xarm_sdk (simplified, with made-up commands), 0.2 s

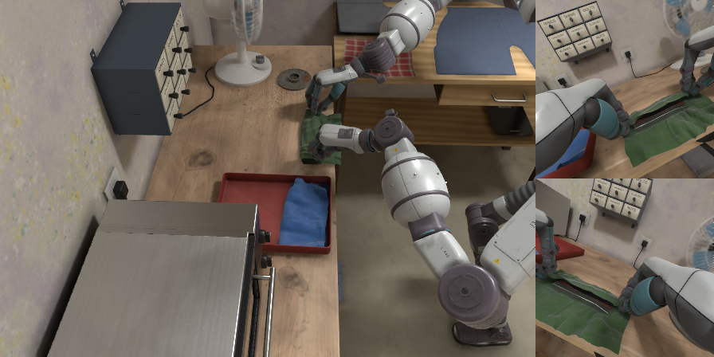R 691 -224 864, 37 26 -89, 91 7 40, 0, tips 20 51 154, 28 65 155, 5 62 154. L 676 -30 862, 36 -26 -89, -92 6 -39, 0, tips 18 -49 154, 29 -62 154, 6 -61 154. Base. Camera 700 984 1855, 9 -67 -74, -100 -9 -4
right.set_servo_cartesian([690.8, -223.5, 864.4, 155.8, -12.5, 99.8])
right.set_gripper_position(0)
right.move_thumb(20.0, 51.1, 154.0)
right.move_index(28.4, 65.4, 155.4)
right.move_middle(5.2, 62.5, 153.7)
left.set_servo_cartesian([675.5, -30.0, 861.8, -156.4, -12.6, -99.0])
left.set_gripper_position(0)
left.move_thumb(18.2, -48.9, 153.9)
left.move_index(29.3, -61.6, 154.5)
left.move_middle(6.2, -61.2, 154.3)
base.move(0.0, 0.0, 0.0)

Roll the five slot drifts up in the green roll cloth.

right.set_servo_cartesian([688.7, -223.3, 864.2, 155.4, -12.5, 99.9])
right.move_thumb(23.4, 75.7, 144.4)
right.move_index(28.6, 47.2, 148.0)
right.move_middle(6.0, 56.2, 150.4)
left.set_servo_cartesian([671.3, -29.6, 861.3, -156.2, -12.9, -99.0])
left.move_thumb(23.4, -75.0, 144.7)
left.move_index(29.0, -45.7, 147.8)
left.move_middle(6.7, -54.8, 150.9)
base.move(-0.1, 0.0, 0.0)
